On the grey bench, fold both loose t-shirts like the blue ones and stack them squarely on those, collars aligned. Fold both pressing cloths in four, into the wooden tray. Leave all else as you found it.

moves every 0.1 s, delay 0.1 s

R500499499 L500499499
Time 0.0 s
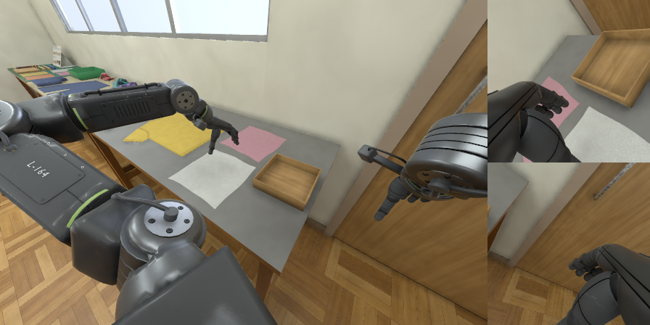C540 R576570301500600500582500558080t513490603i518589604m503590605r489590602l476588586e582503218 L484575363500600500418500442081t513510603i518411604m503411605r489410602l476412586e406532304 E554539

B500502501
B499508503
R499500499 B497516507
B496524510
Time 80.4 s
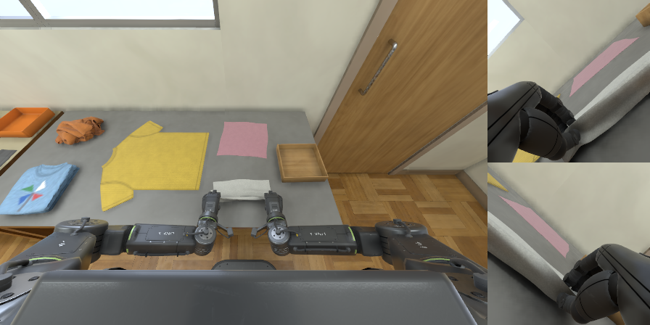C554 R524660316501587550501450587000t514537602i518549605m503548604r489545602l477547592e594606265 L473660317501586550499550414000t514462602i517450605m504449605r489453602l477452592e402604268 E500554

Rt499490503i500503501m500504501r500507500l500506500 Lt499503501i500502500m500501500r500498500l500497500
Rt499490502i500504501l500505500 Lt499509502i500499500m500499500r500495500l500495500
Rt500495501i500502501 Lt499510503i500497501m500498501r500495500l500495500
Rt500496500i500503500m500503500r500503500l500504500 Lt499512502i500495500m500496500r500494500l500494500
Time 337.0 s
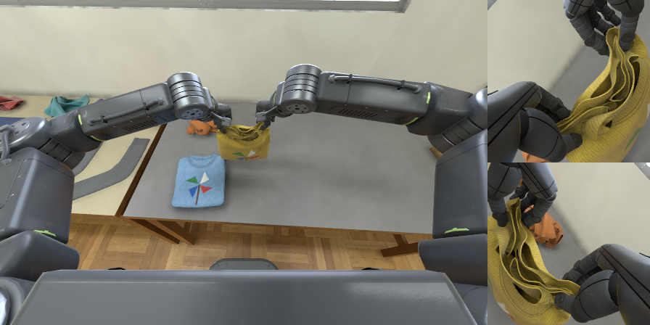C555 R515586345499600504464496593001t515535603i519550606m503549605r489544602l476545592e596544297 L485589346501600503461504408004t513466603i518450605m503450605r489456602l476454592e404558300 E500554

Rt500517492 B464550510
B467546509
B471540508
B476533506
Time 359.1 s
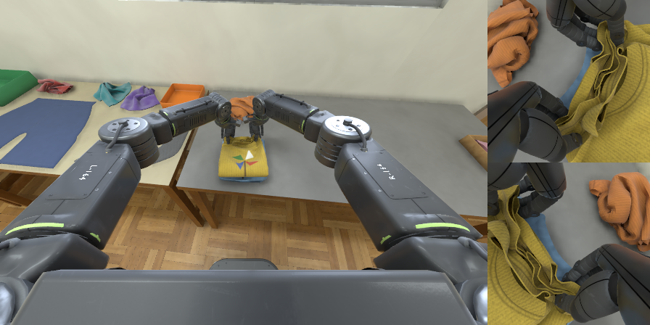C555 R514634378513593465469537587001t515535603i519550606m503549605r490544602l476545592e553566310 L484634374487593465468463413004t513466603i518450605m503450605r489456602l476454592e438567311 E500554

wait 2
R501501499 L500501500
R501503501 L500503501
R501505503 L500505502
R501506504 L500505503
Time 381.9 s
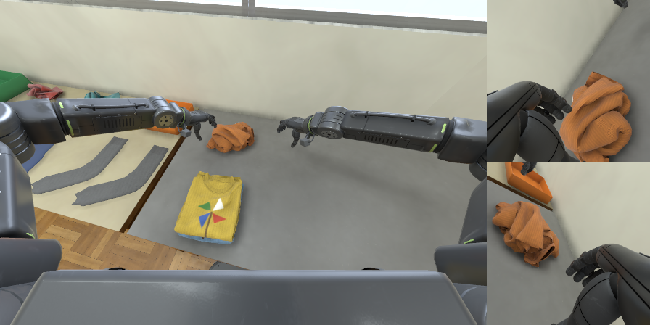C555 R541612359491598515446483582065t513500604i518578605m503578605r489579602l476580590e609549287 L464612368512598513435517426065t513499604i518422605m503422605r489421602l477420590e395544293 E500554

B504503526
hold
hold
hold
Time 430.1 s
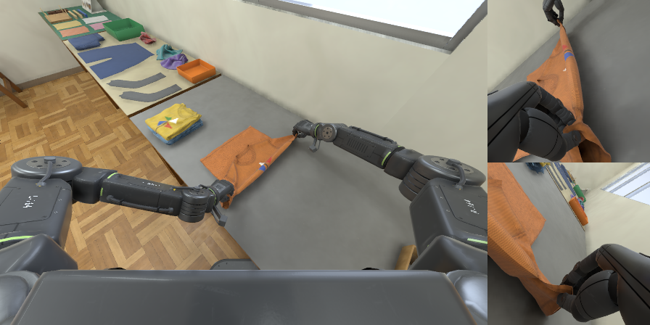C555 R563637386502593538434473570000t513537602i518547605m503546604r489542602l476543591e600575289 L485639310505600507449509415000t513463602i517450606m504452604r489457602l477454592e398575291 E500554

R504506495 L504505494500497500500
R506508493 L505507492500497500500
R507510492 L506508491500496500500
R508511491 L506509490500496500500
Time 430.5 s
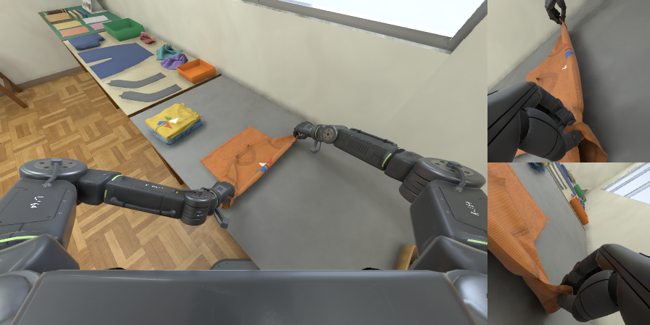C555 R565639385502593538434473570000t513537602i518547605m503546604r489542602l476543591e601576288 L486640309504600507451509413000t513463602i517450606m504452604r489457602l477454592e400577291 E500554

R508511491499500500500 L506510489500495500500
R508511491497500499500 L507511489500495500500
R509511492494501499500 L506511489500495500500
R508511493491502498500 L506511490500495500500
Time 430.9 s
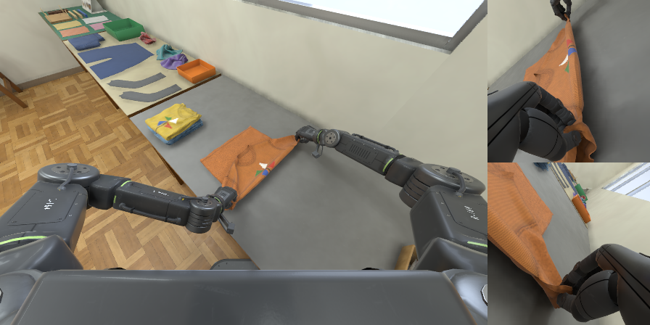C555 R568643382502593536434474571000t513537602i518547605m503546604r489542602l476543591e602579286 L488644305504600508456509410000t513463602i517450606m504452604r489457602l477454592e404583291 E500554

R507511493489502497500 L505510491500495500500
R507509494489502497500 L505509491500495500500
R506508495490502497500 L504508492501495500500
R505505496492502498500 L503507493501496500500t501489496
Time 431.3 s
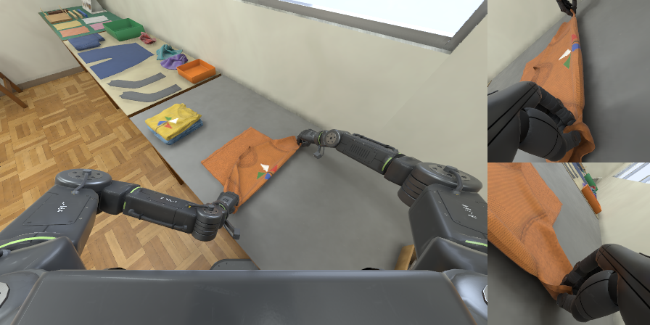C555 R570647380505597525435484574000t513537602i518547605m503546604r489542602l476543591e600578287 L490648303503600508462508408000t513463602i517450606m504452604r489457602l477454592e407588290 E500554

R503503496t501507497i499493497m500498499r500502500l500502500 Lt501493498i500508497m500502499r500498500l499499500
Rt500498500i500499499m500502500r500506500l499505501 L501502497t500503501i500502499m500499500r500494500l500495500
Rt499491502i500504500m500506501r500507500l500509500 Lt499509502i500499500m500496501r500493499
R500498499t500491502i500503500m500505501r500507500l501506500 L500499499t499509502r500493500l500494500
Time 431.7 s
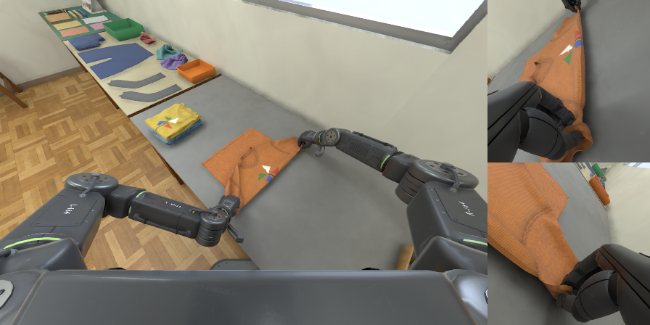C555 R572649379506598519436489576000t513537602i517547605m503546604r489544602l476545592e600577288 L491649301503600509464509407001t513464603i518450606m504452605r489455602l477453592e408590290 E500554

Rt500487502i500508501m500507501r500508500l501508500 L499498499t499512502i500495500m500494501r500493500l500492500
R499497499t500495501i500503500m500503500r500504500l500504500 Lt500505501i500498500m500498500r500497500l500496500
Rt500493500i500506500m500506500r500507500l500508500 L499498499t500506500i500494500m500494500r500494500l500493500
R499497499t500499500i500501500m500502500r500502500l500503500 L500498499t500500499i500499500m500499500r500498500l500499500
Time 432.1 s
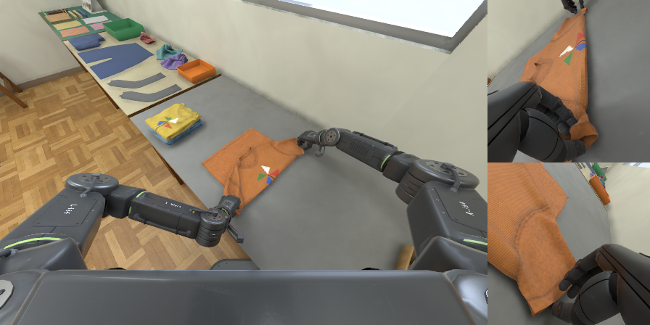C555 R572648379507598519436489576016t513525605i518554605m503553605r489553602l477554592e600577288 L491649301503600509464509407017t512476605i517447606m504446606r489447602l477445592e408590290 E500554

Rt500494500i500506500m500506500r500507500l500507500 L500497500t500505500i500494500m500494500r500494500l500494500e501496504
R499497499t500498500i500502500m500502500r500502500l500502500 L500496500t500501500i500499500m500499500r500499500l500499500
R499494499t500495500i500505500m500505500r500505500l500505500 L501489499t500507500i500494500m500494500r500494500l500494500e503489510
R499490499t500499500i500501500m500501500r500501500l500501500 L503482497499500499500t500501500i500499500m500499500r500499500l500499500e520457537
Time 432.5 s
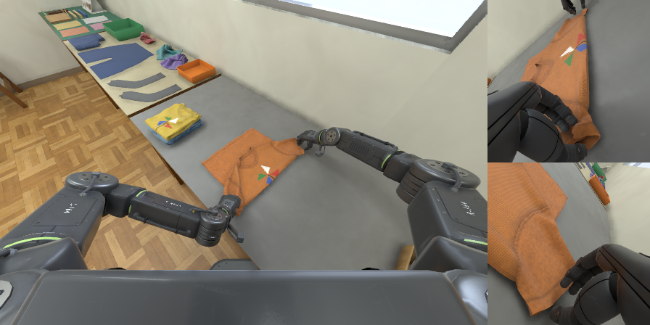C555 R572648379507598519436489576025t513521605i518558605m503558605r489559602l477561592e600577288 L491648302503600509464509407024t512479605i517442606m504442605r489442602l477440592e409589291 E500554

R499485499t500496500i500504500m500504500r500504500l500504500 L502474498t500506500i500494500m500494500r500494500l500494500e542420559
R500482499t500498500i500501500m500501500r500501500l500501500 L498469500500500501500t500501500i500499500m500499500r500499500l500499499e545409557
R500480499t500495500i500504500m500504500r500504500l500504500 L494470502500504502500t500506500i500495500m500495500r500495500l500494499e529423535
R500477498t500498500i500501500m500501500r500501500l500501500 L494473502500510502500t501501500i500499500m500499500r500499500l500499500e509444514
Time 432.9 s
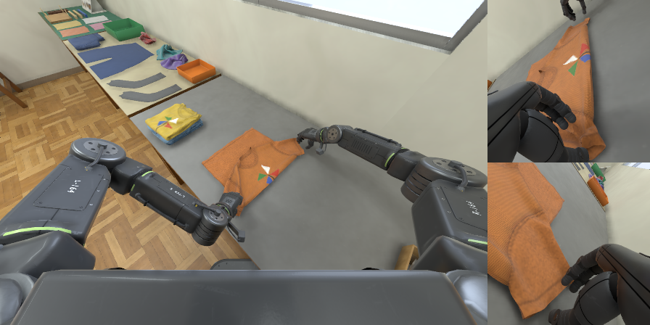C555 R572643379507598519436489576031t513517605i518561605m503562605r489562602l477564592e602574287 L492640301505600509464510407033t512483605i518438606m504438606r489438602l477436592e420565307 E500554

R498476498499501501500t500496500i500504500m500504500r500504500l500504500 L496476502500516502500t501504500i500496500m500496500r500496500l500496500e492455504
R497476499499503502500t500499500i500502500m500501500r500502500l500501500 L497478504500520501500t500501500i500499500m500499500r500499500l500499500e481464496
R496478500498506503500t500497500i500503500m500503500r500503500l500503500 L498480508499522501500t500503500i500498500m500498500r500497500l500498500e473472490
R495479501498508505500l500501500e503487502 L499481512499524500500r500499500e468476486
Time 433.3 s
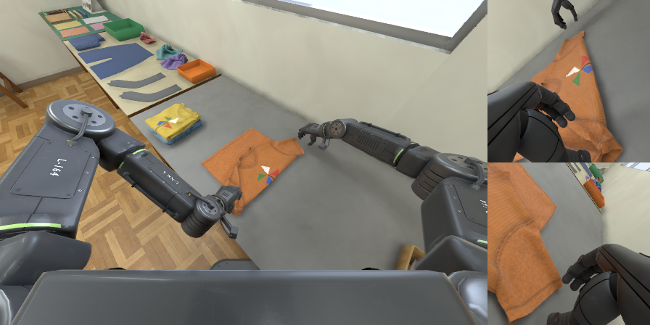C555 R571637379506598519437489577038t512514605i518564605m503565605r489565602l476567592e604571287 L491633302504600508450509414039t513486605i518435606m504435606r489435602l477433592e418554308 E500554

R492480501498509506500i500502500r500502500l500502500 L499483515500524500500i500498500m500499500r500498500l500499500e469480484
R489480502498509506500t500498500m500501500 L498484517500524499500t500501500m500499500l500499500e472480484
R487482503498509506500t500499500 L498487518500523499500t500501500e478483486
R485484504498509506500t500499500i500501500m500501500r500501500 L498489520500522499500m500499500l500499500e484483489
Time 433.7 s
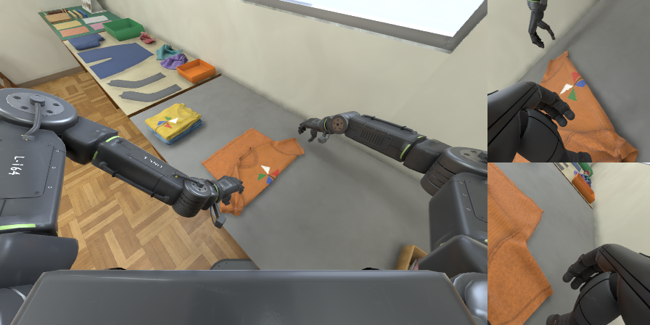C555 R569630380501599516447487584042t512512605i518567605m503566605r489567602l476569592e605565288 L491627307506600506427508432042t513488605i518433606m504433606r489433602l477431592e407545302 E500554

R485486504498509506500 L498492520500520500500e491484493
R485488504498508505500l500501500 L498494520500518500500e497487496
R486490503499506504500 L499496517500515499500e501486499
R488491503499505503500 L499497515500512499500
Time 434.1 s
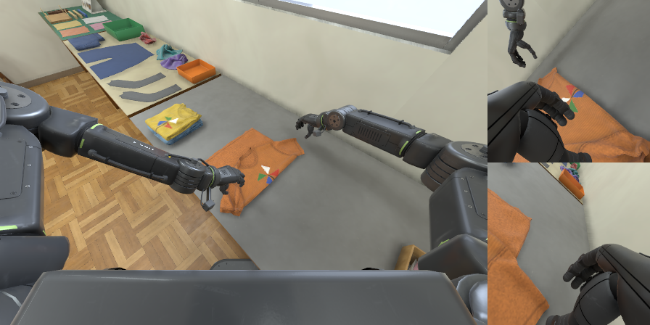C555 R565626381497599514455486588043t512512605i518567605m503567605r489568602l476569592e604564289 L491625313507600504414508449043t513488605i518433606m504433606r489433602l477431592e405541301 E500554

R492494501 L499498510500508499500
hold
R498498499500501501500
hold
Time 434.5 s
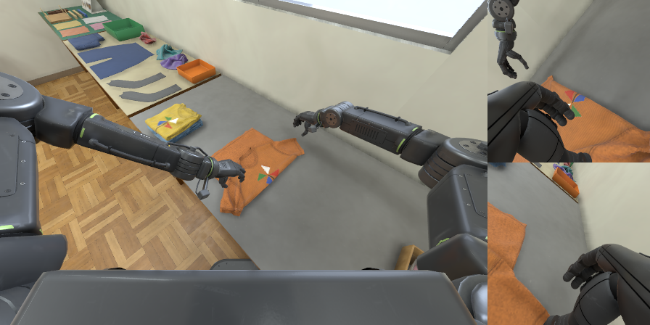C555 R562624382495599513459486590043t512512605i518567605m503567605r489568602l476570592e603563290 L491624317508600503409509459043t513488605i518433606m504433606r489433602l477431592e406537301 E500554

hold
hold
B501501497
B503505487
B507512471
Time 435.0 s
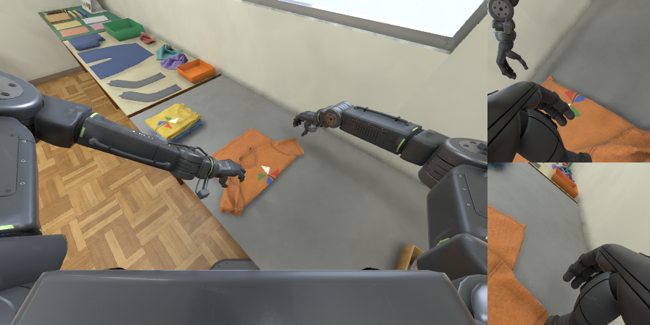C555 R562624383494599513460486590043t512512605i518567605m503567605r489568602l476570592e603563290 L491624318508600503409509459043t513488605i518433606m504433606r489433602l477431592e406537302 E500554

B511518456
B514522443
B517525435
B518528430
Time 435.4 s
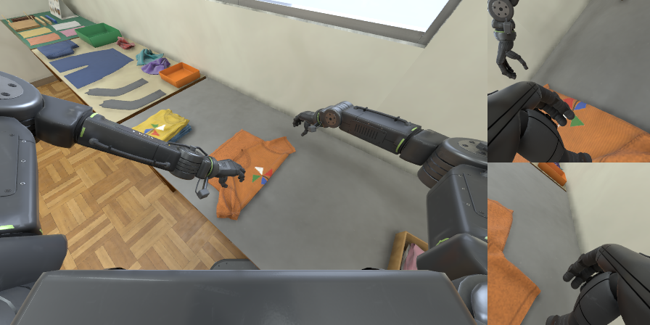C555 R561624383494599513460486590043t512512605i518567605m503567605r489568602l476570592e603564291 L490624318508600503409509459043t513488605i518433606m504433606r489433602l477431592e406537301 E500554

B518528429
B517526432
B516523440
B513519452
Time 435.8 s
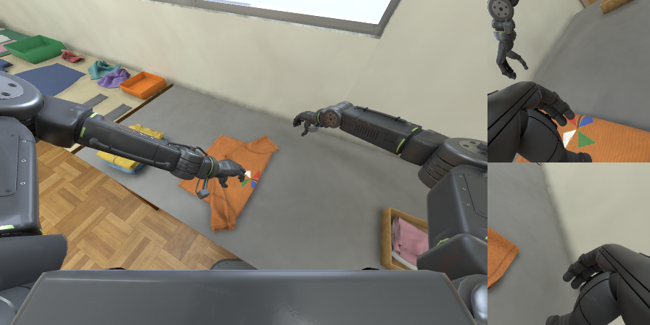C555 R562624382494599513460486590043t512512605i518567605m503567605r489568602l476570592e604563290 L491624318508600503409509459043t513488605i518433606m504433606r489433602l477431592e407537301 E500554

B509513466
B504507482
hold
hold
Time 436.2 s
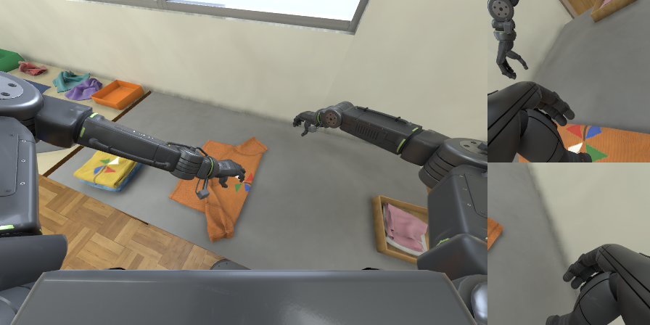C555 R562624382494599513460486590043t512512605i518567605m503567605r489568602l476570592e604563289 L491624317508600503409509459043t513488605i518433606m504433606r489433602l477431592e406537300 E500554

R500499498
hold
hold
hold
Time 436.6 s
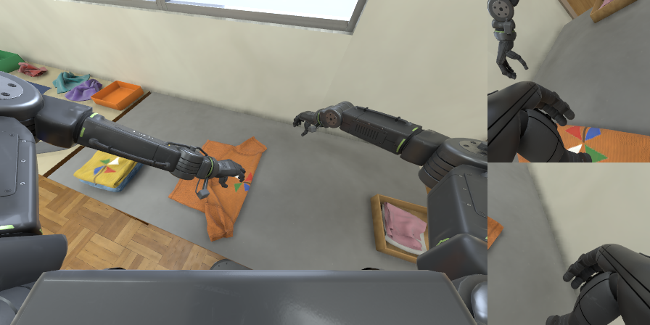C555 R562624383494599513460486590043t512512605i518567605m503567605r489568602l476570592e603564290 L491624318508600503409509459043t513488605i518433606m504433606r489433602l477431592e406537301 E500554

hold
hold
hold
Le495510498
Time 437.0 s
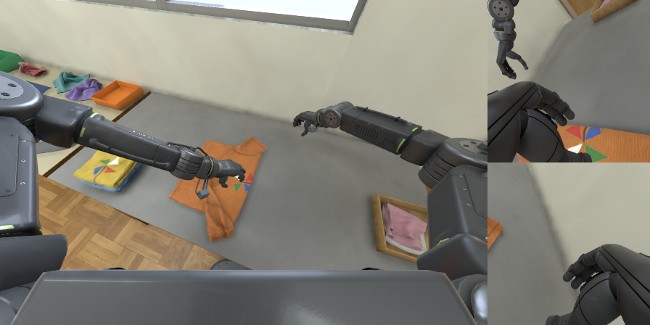C555 R562624382494599513460486590043t512512605i518567605m503567605r489568602l476570592e603563290 L491624318508600503409509459043t513488605i518433606m504433606r489433602l477431592e406537301 E500554

Le486521494
Le482532491
Le479538489
Le480541486
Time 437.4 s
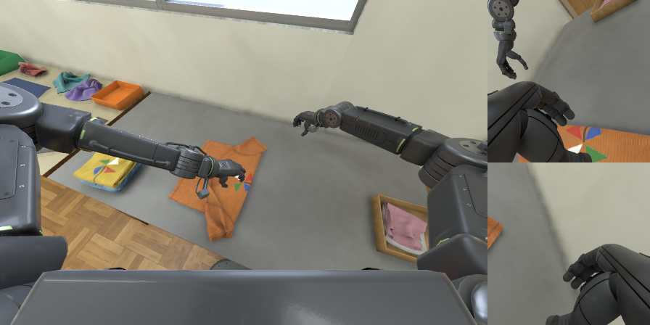C555 R562624382494599513460486590043t512512605i518567605m503567605r489568602l476570592e603563290 L491624318508600503409509459043t513488605i518433606m504433606r489433602l477431592e403543299 E500554

Le482545484
Le485546483
Le488548481
Le491548480
